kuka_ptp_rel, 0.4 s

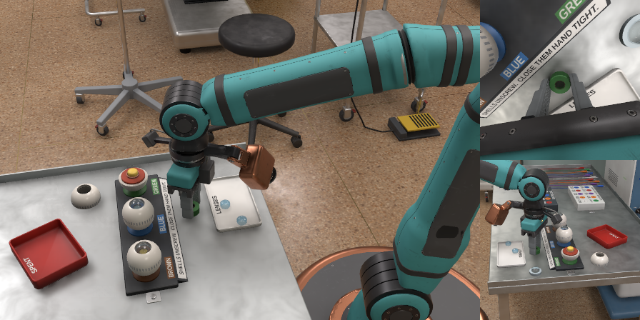R joints 37 -14 122 0 72 -166, 417 -263 877, 0 0 -100, -77 -64 0, 31. Camera 807 457 1655, -45 -64 -63, -82 57 1

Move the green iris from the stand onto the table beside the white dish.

PTP_REL {A1 0.00, A2 0.07, A3 0.08, A4 -0.07, A5 -0.08, A6 0.08}
GRIP(44.4)
